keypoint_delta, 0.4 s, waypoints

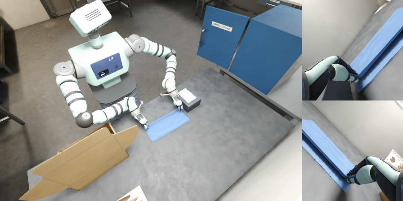R -97 902 466, 21 95 -22, 54 -30 -79, 0, tips 12 35 105, 18 43 106, 3 41 105. L 133 904 594, 19 96 -20, -47 27 84, 0, tips 11 -33 106, 17 -42 105, 3 -41 106. Base. Camera 925, -6 79 61, 100 7 0

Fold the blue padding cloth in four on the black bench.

R500501501499499501499499501t501503498i500501500m501503499 L500501501498500501498501501t502494498i501502499m501500498 B500500500
